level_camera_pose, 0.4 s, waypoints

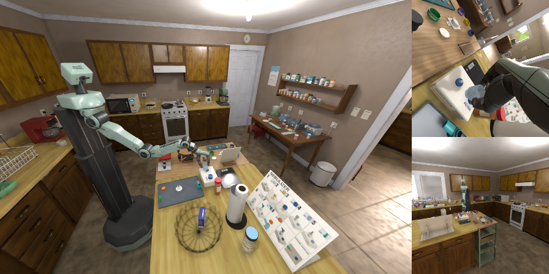R 1 754 874, 18 93 -31, 89 -2 45, 21, tips 20 29 148, 20 83 150, 8 54 76, -13 50 68. Base. Camera 1822, 1 49 87, 100 -1 0
R500689469518593469589498545021t500500500i500500500m500500500r500500500 B500500500

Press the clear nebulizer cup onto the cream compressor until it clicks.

R505693479519594470588497548006t501518496i502483496r500502500
